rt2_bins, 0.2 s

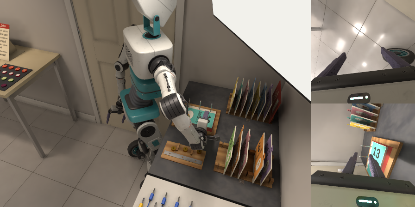R 261 -348 932, 62 74 -24, -15 -19 -97, 42. L -181 328 393, -34 0 -94, 94 3 -34, 128. Base. Camera -300 -1128 1860, 24 71 -67, 94 -34 -2

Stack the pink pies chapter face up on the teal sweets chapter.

0 140 128 159 118 123 143 178 128 128 128 128 128 128 0 128 128 128
